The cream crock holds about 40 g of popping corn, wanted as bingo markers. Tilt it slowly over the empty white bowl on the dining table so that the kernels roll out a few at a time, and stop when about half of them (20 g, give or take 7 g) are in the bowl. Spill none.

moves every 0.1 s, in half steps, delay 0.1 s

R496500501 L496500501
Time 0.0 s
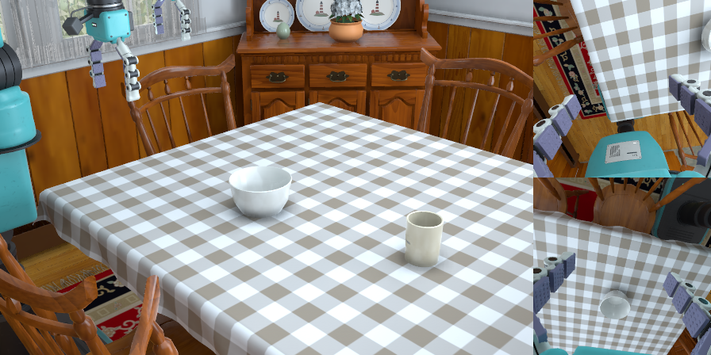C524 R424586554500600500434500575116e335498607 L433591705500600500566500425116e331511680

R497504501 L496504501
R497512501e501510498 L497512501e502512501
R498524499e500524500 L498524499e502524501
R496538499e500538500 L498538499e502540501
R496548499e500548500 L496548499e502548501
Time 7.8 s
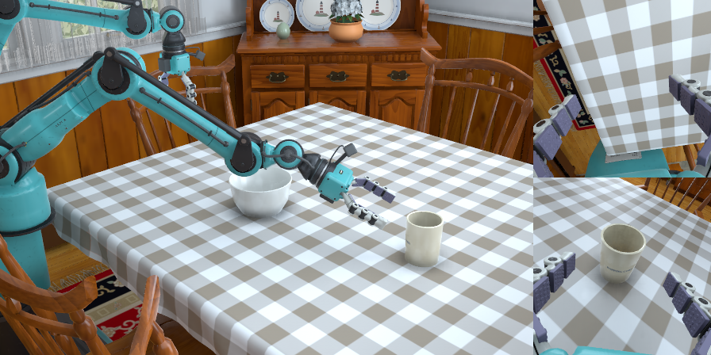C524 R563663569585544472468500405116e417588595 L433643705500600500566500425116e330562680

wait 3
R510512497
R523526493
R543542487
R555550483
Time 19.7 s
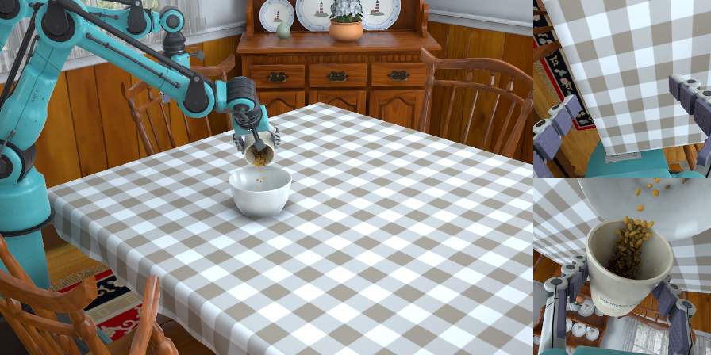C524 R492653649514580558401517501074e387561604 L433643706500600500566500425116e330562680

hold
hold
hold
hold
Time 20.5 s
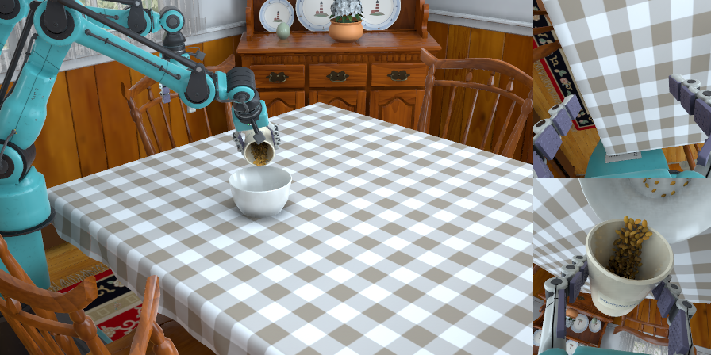C524 R492653649515582556401517501074e387560605 L433643705500600500566500425116e330562680

R498494495515500499500
R498494493517500500500
R498494493517500500500
R498492493517500500500
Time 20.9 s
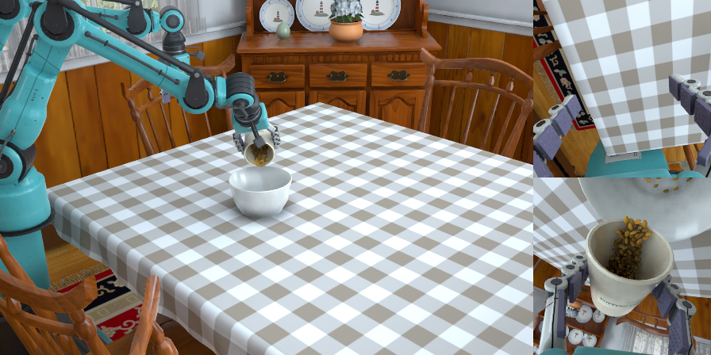C524 R492652648515575564401517503074e388561603 L433643705500600500566500425116e330562680

R498492495513500500500
R498494495511500499500
R497496497508500501500
R497498497506500500500
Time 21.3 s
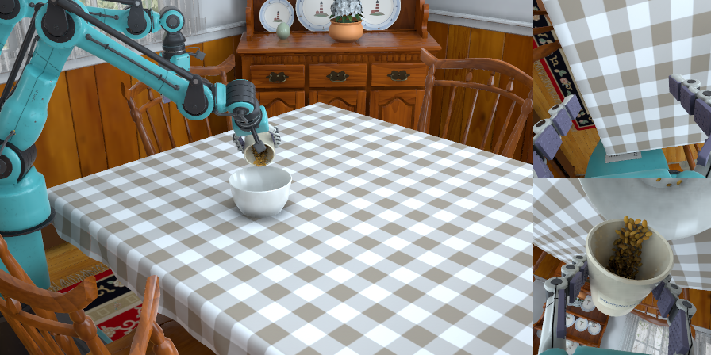C524 R492652647515571568401517504074e389561602 L433643705500600500566500425116e330562680

R497496497504500499500
R497496497504500499500
R496496499504500499500
R496498499506500500500
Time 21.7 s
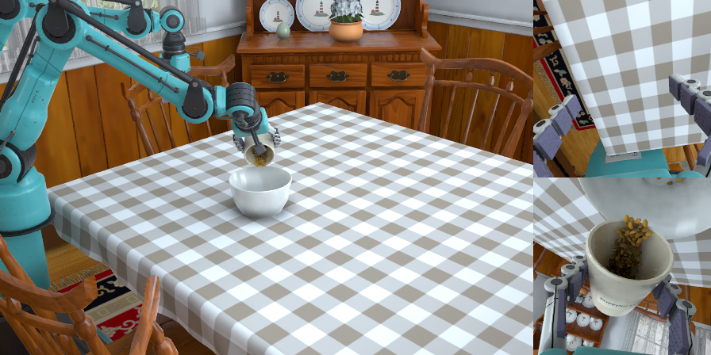C524 R492651647515570570401516504074e389561602 L433643705500600500566500425116e330562680

R496498499
R497498497504500499500
R497496497504500499500
R498498499
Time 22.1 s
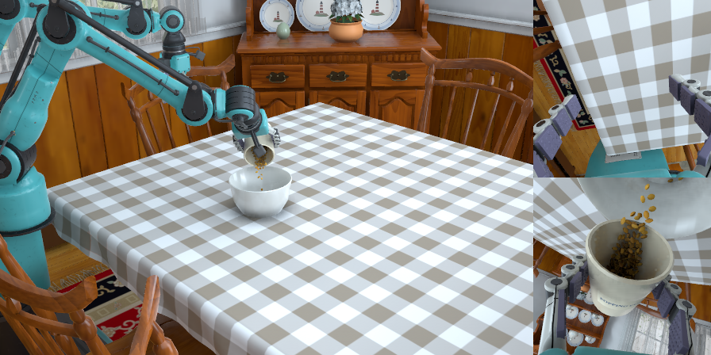C524 R492651646515568572401516505074e390562601 L433643705500600500566500425116e330562680

R498502506489500501500
R498508512475500500500
R497508516464500500500
R495508513463500498500
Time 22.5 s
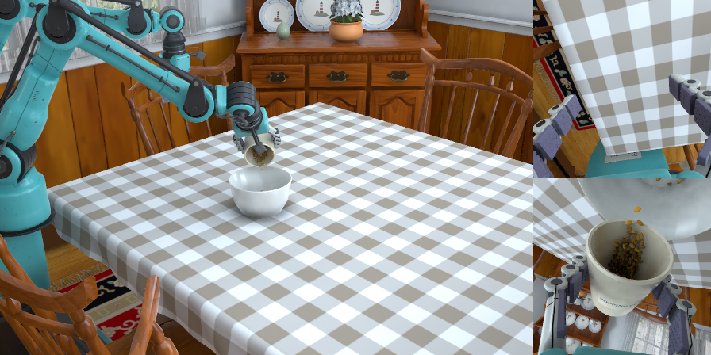C524 R492652648514575564401516503074e388561603 L433643705500600500566500425116e330562680

R496504507473500499500
R497502503
hold
hold
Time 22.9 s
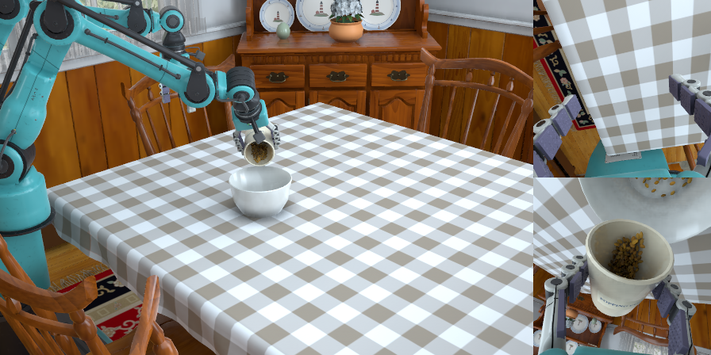C524 R492653649515582555401517501074e386560605 L433643705500600500566500425116e330562680

hold
hold
hold
hold
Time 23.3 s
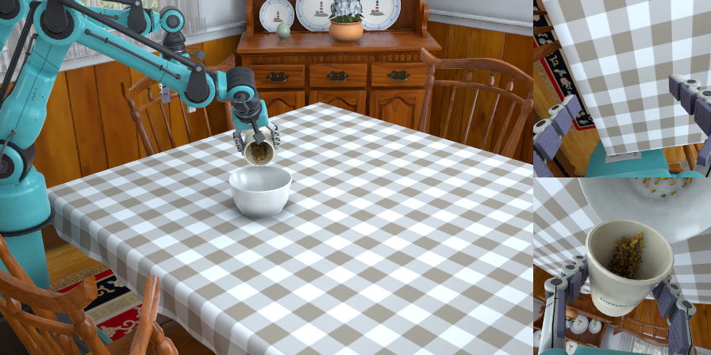C524 R492653649515582555401517501074e386560605 L433643705500600500566500425116e330562680

R497498503490500499500
R497498508477500499500
R496496511465500498500
R498492512456500498500
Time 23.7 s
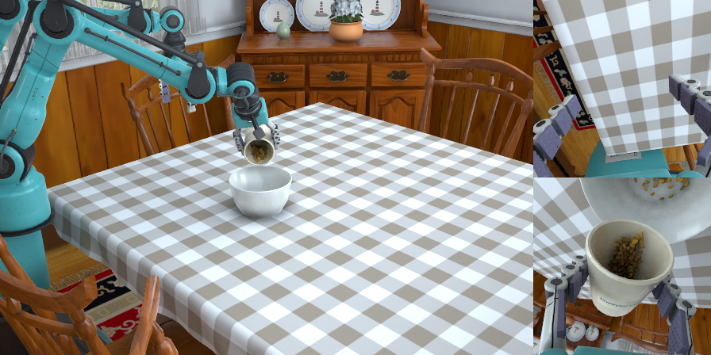C524 R492653650515588546401517499074e385560607 L433643705500600500566500425116e330562680

R498488512454500499500
R497486509452500498500
R497484509452500498500
R498482506452500498500
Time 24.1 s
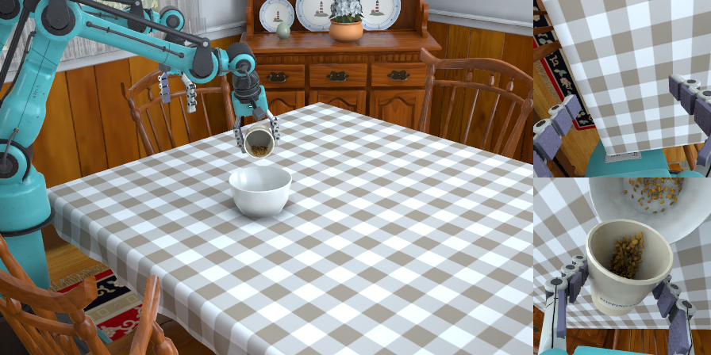C524 R492652652515597520402517494074e384559612 L433643705500600500566500425116e330562680

R502480501454498499500
R510480491454494499500
R533482465459484496500
R559486440463476496500
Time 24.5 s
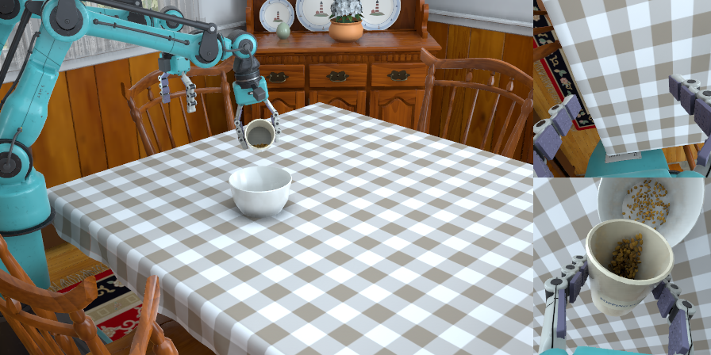C524 R495648649516598491402515484074e387562618 L433643706500600500566500425116e330562680

R580492415466470495500
R589496406466468495500
R595500402467466493500
R595502402469468491500
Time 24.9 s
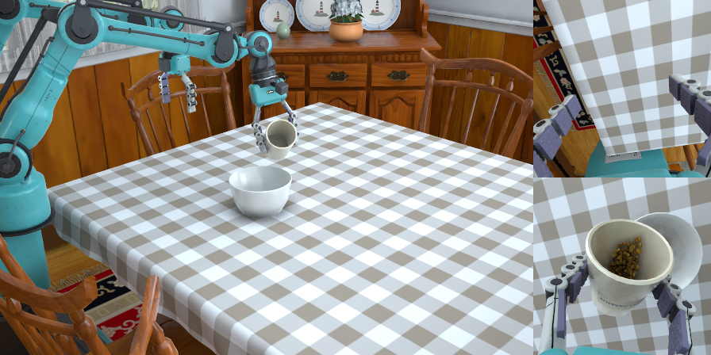C524 R511648633522594475408512463074e395567618 L433643705500600500566500425116e330562680

R598506400470468488500
R598506400473470486500
R598508400473470486500
R596510400473470486500
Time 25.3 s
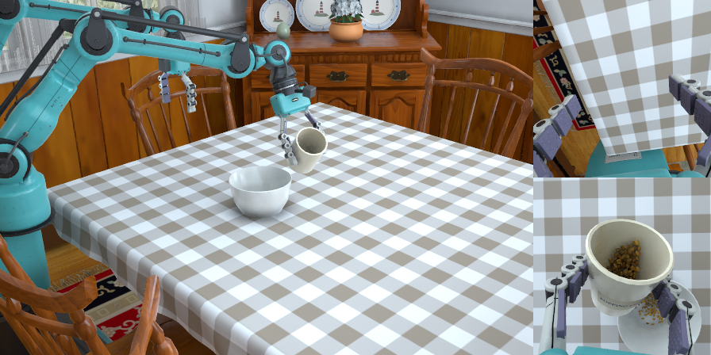C524 R528649616533588466417510446074e403573615 L433643705500600500566500425116e330562680

R597514402474470485500
R597516402474470483500
R597518402474470483500
R595522402477470481500
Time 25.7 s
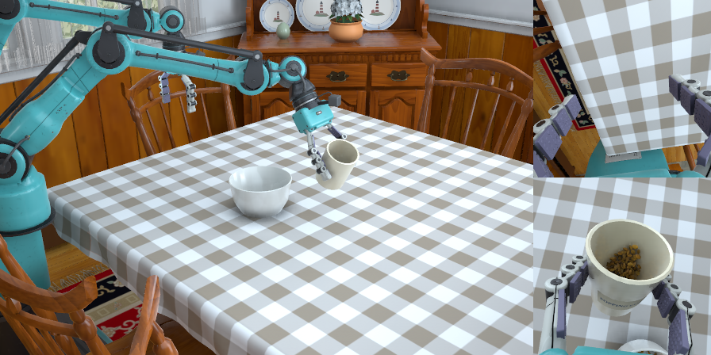C524 R545653599547579460428507431074e411580611 L433643705500600500566500425116e330562680

R595524402477468480500
R595526404478468478500
R594530405476468477500
R593534407477468475500
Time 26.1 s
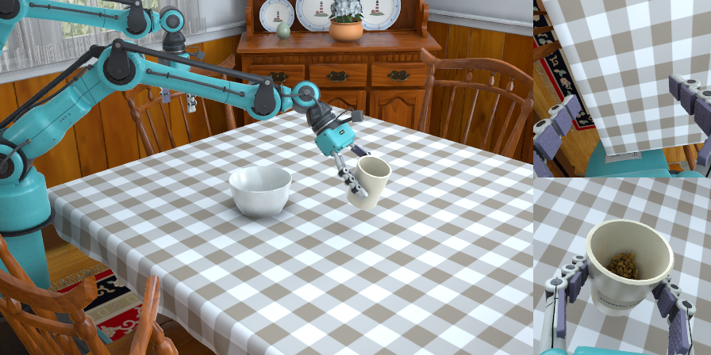C524 R560657585561568460441505419074e418589605 L433643705500600500566500425116e330562680

R591540409478466473500
R585546413480466472500
R578552421482466473500
R568556430484470473500
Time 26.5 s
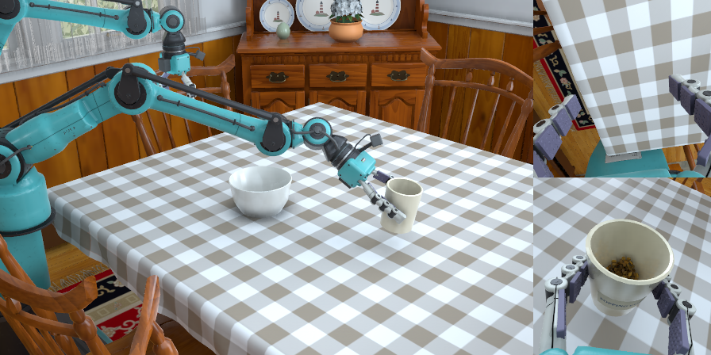C524 R576665570577553466459502409074e424601597 L433643705500600500566500425116e330562680

R551558445488478479500
R535558461
R516546478498494493500
R507532492
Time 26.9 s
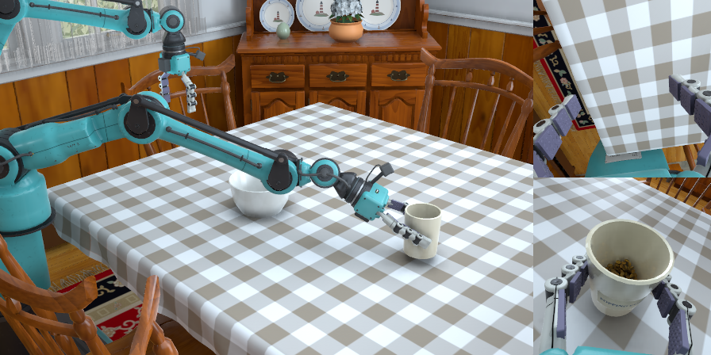C524 R584675563585544471468500405074e429615592 L433643705500600500566500425116e330562680

R499516497
hold
R496500499
hold
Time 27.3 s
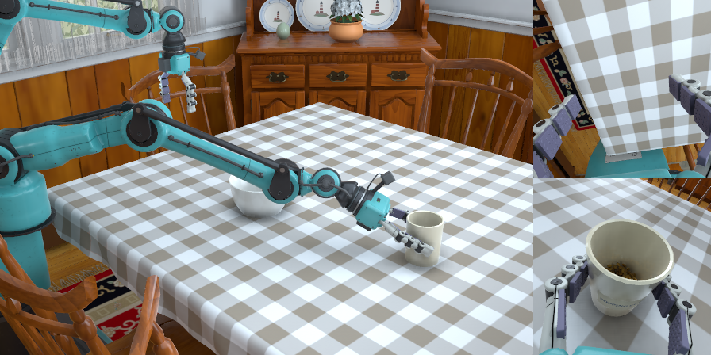C524 R584677562585544472469500405074e429617592 L433643705500600500566500425116e330562680

hold
hold
R497500501500500500540
R497500501500500500540
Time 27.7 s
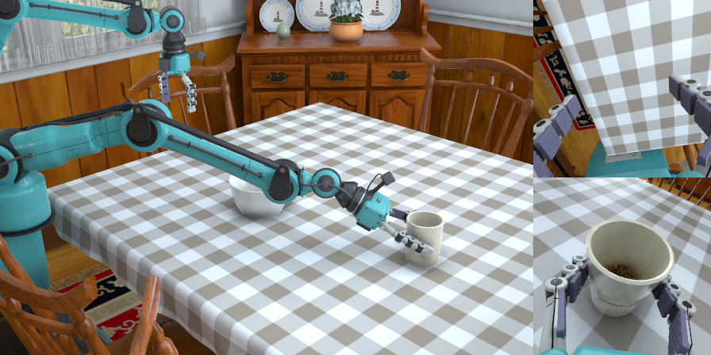C524 R584677562585544472469500405074e429617592 L433643705500600500566500425116e330562680

R497498501500500500540
R498498499500500500530
hold
R498500499
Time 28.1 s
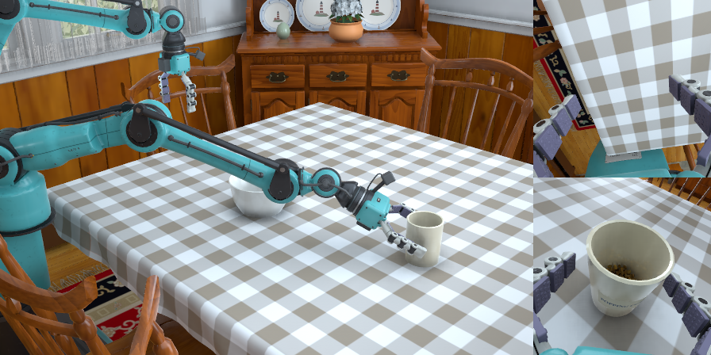C524 R584677562585544472469500405116e429617592 L433643705500600500566500425116e330562680

R494498500
R479488505
R459476514
R438458521
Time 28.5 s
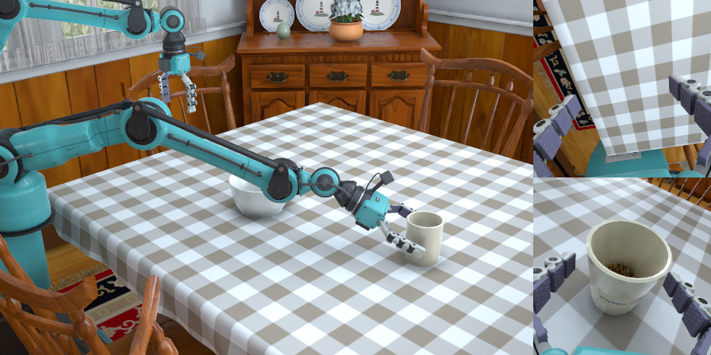C524 R582676563585544472469500405116e428612592 L433643705500600500566500425116e330562680

R423442526
R416428528
R416420528
R424416525
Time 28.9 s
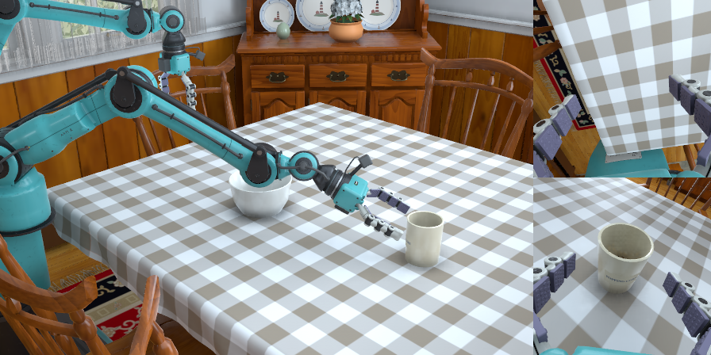C524 R568665567585544472469500405116e420593594 L433643705500600500566500425116e330562680

R433418521
R447426518
R459440514
R474462508
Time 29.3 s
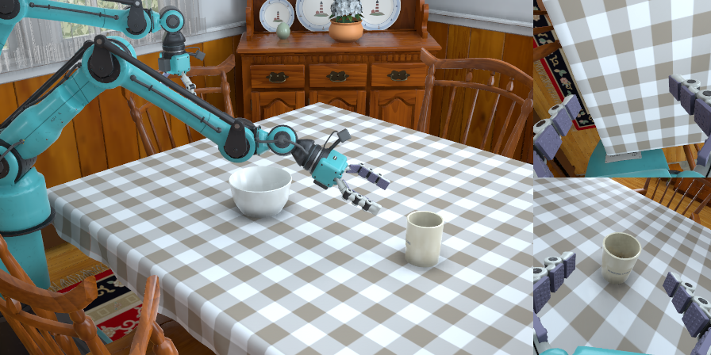C524 R559652571585544472469500405116e410580596 L433643705500600500566500425116e330562680

hold
hold
hold
hold
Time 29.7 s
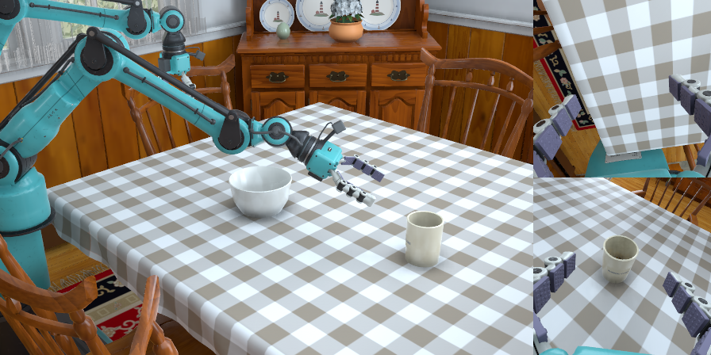C524 R557650571585544472469500405116e409578596 L433643705500600500566500425116e330562680

hold
hold
hold
hold
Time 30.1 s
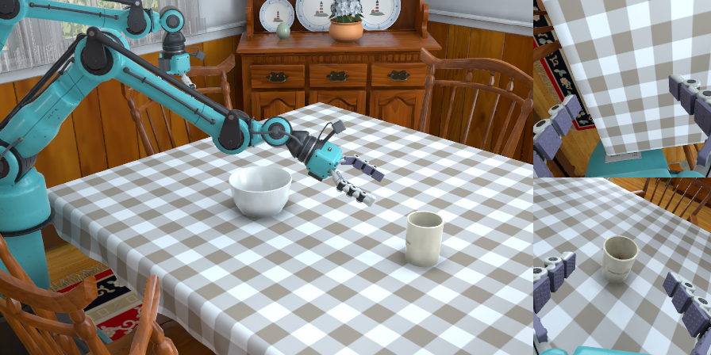C524 R557650571585544472469500405116e409578596 L433643705500600500566500425116e330562680

hold
hold
hold
hold
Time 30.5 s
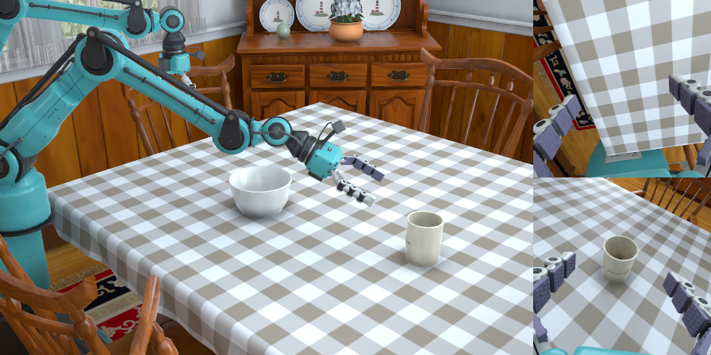C524 R557650571585544472469500405116e409578596 L433643705500600500566500425116e330562680

done
